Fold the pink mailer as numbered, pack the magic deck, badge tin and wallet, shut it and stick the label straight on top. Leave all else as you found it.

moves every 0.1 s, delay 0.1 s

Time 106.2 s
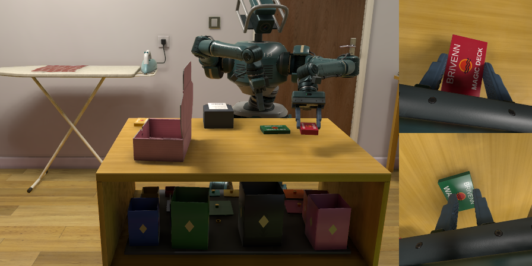C517 R567603657520598503496497600038e508548715 L597602598492577437401500513056e655562685

R521505493499499499540
R521506493499499499540
R521506493498498499540
R520505494498498499536
R514503496
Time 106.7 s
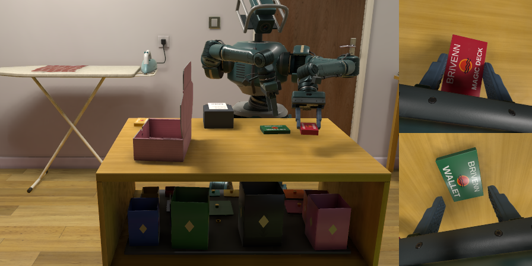C517 R579606654522598502493500600083e520552713 L597602598492577437401500513056e655562685

R506501498500500499500
hold
hold
R497522501
R495541501500499500496
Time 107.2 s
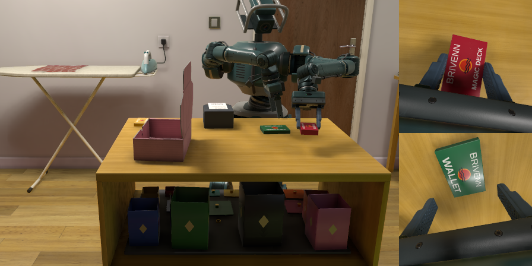C517 R579610654522597502493500600097e520554712 L597602598492577437401500513056e655562685

R496541501
R499529500500500500496
R500515500499500500496
R500504500499500500496
R500499500500500500496
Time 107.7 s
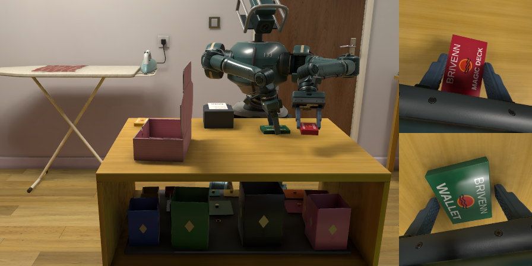C517 R578623654523597501493500600086e518561711 L597602598492577437401500513056e655562685

R500500500500500500496
R500500500500500500496
R500500500500500500496
R500500500500500500496
R500500500500500500496
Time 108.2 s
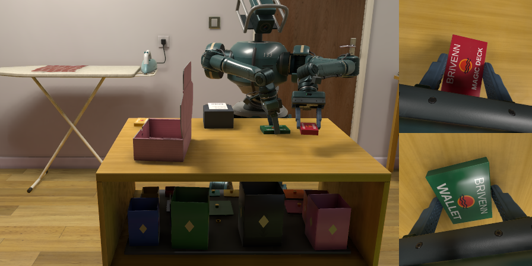C517 R578623654522597501493500600074e518561711 L597602598492577437401500513056e655563685

R500500500500500500496
R500500500500500500496
hold
R500500500500500500496
R500500500500500500505
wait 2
R500479500
R499458501
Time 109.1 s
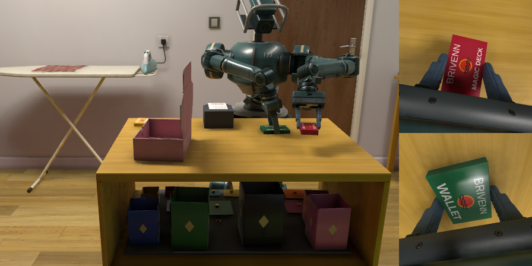C517 R578620654523597502493500600072e518559711 L597602598492577437401500513056e655563685

R493452503500501500500
R485458505
R471472509501502500500e471477508
R459485513500503500500 L499499503
R454492515500503500500 L497494520500502500500
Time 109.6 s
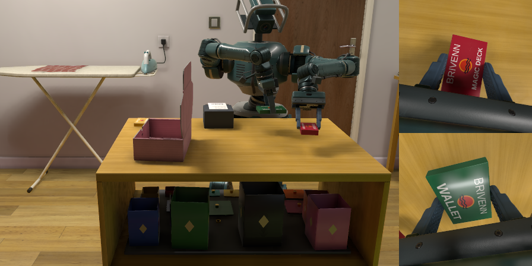C517 R568602657522597501495500600072e505546716 L597602598492577437401500513056e656562685

R453493515501503500500 L495489539500503500500
R454493515501503500500 L495486547500503500500
R454493514500503500500 L494486548500504500500
R454493514500503501500 L493487547500504500500
R454493515500503501500e465494523 L493487548500504500500
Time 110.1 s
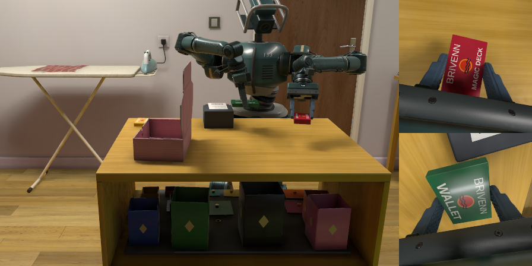C517 R543598665523597499501500600072e481543726 L594596620488577437402500519056e667559691

R454493515500503500500e467495525 L493487548500504500500
R454493515501503500500e469498526 L494487548500503500500
R453494514501504500500e471500526 L494487547500503500500
R454493514500504500500 L494487544501504500500
R454493515500503500500 L496492528
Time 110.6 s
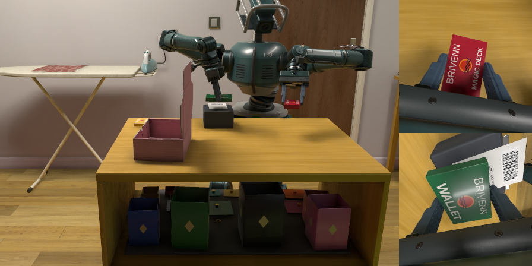C517 R517594673523597498508500600072e464542740 L590589646483576438403500526056e673556695

R454493514500503501500
R454493514500503501500 L500500501
R457494513500503500500
R474496508
hold
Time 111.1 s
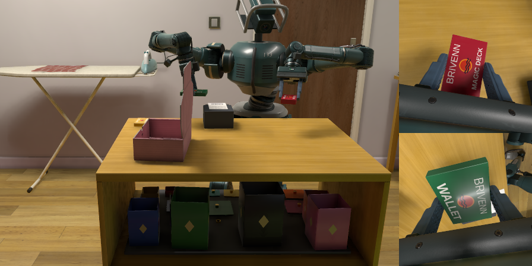C517 R493591681523597496514500599072e454545753 L590588650483577439404500527056e673555695

R500500500 L500500499
R500500500
hold
hold
hold
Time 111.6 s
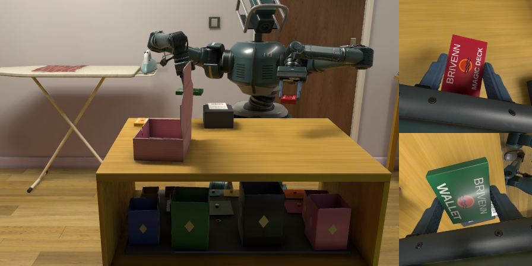C517 R492591681522597497514500599072e454545753 L590588650483577439404500527056e673555695

B499499501
B499497503
B498496504
B498495505
B497493506
B497491508
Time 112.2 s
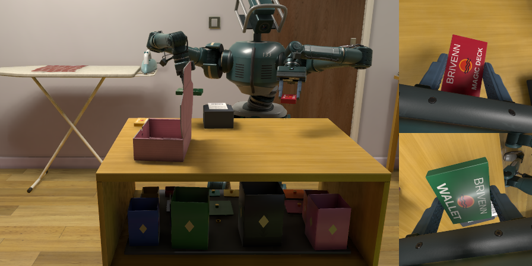C517 R492591681522597497512500599072e452545753 L590588652484577438403500526056e672555699

B496490509
B495490510
B495488511
B495487513
B494485514
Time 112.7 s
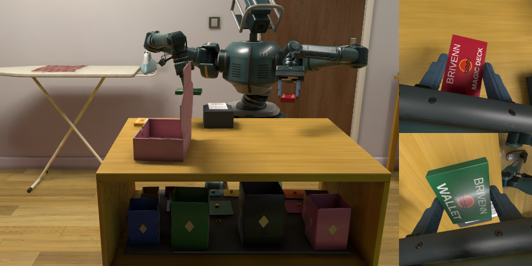C517 R491591682523597498508500600072e448545752 L590588657486577438402500522056e670555707

B493484515
B493483516
B492482517
B492480518
B491479520
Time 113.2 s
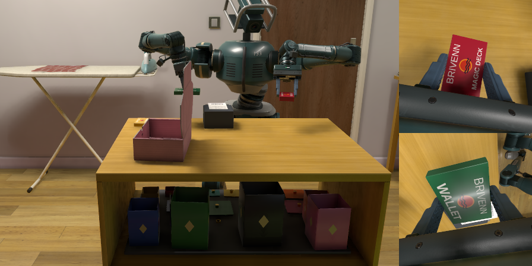C517 R489591683523597500501500600072e442545750 L590588665491577437401500515056e667555719

B491478521
B491477522
B490475523
B489474524
B489473525
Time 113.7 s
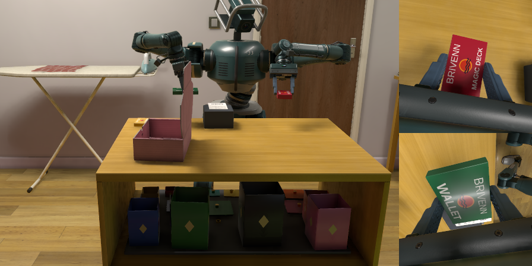C517 R487591685523597501493500600072e434545747 L589588675496577436400500507056e661555736

B489473526
B489472526
B488470527
B488469529
B487469530
